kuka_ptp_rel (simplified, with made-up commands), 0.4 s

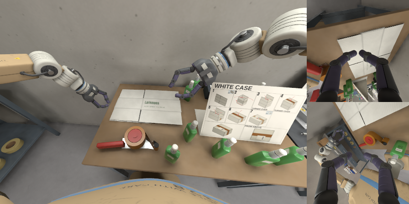R joints 122 34 -121 100 -20 40 -56, 406 -59 296, -7 74 -67, -55 -59 -59, 29, tips 0 -23 146, 0 22 146. L joints 106 50 -121 91 -47 15 -52, 475 310 106, 21 -33 -92, 96 -9 25, 4, tips 0 11 146, 0 -10 147. Torso joints 557. Base. Head 4 48. Camera 98 6 565, 66 5 -75, 7 -100 0

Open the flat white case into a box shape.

R: PTP_REL {A1 -4.56, A2 4.44, A3 2.19, A4 3.31, A5 -2.82, A6 -9.84, A7 26.67}
R: GRIP(29.2)
L: PTP_REL {A1 -0.89, A2 -1.00, A3 0.02, A4 -1.84, A5 0.71, A6 -0.99, A7 0.06}
L: GRIP(6.2)
